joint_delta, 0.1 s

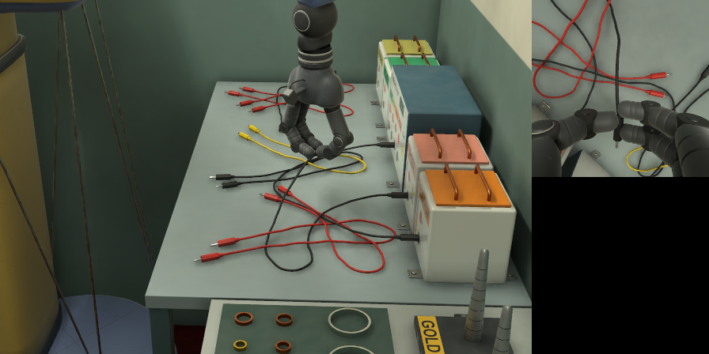R joints 89 61 -113 113 -64 -10 1, 638 -387 108, 4 6 -100, -75 66 1, 0, tips 0 -14 158, 15 6 160, -15 11 160. Torso joints 890. Base. Camera 605 -1704 682, -4 90 -43, 100 5 0

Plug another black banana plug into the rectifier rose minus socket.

R481447528489482472729500t500521484i500481488m500481488 B500500500
